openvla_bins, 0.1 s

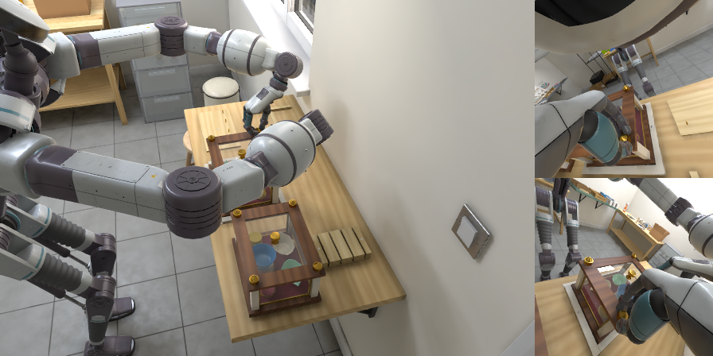R 29 -23 1320, -1 72 69, -72 -49 50, 11, tips 21 42 152, 35 74 154, 9 74 154. L -35 -181 1481, 0 73 69, 81 -40 43, 13, tips 22 -41 153, 33 -73 153, 9 -75 154. Base. Camera 1067, 1 -72 -70

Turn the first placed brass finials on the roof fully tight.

128 128 128 128 133 132 0 128 128 128 128 128 128 128 128 128 128 128 128 127 135 135 0 128 128 128 128 128 128 128 128 128 128 128 128
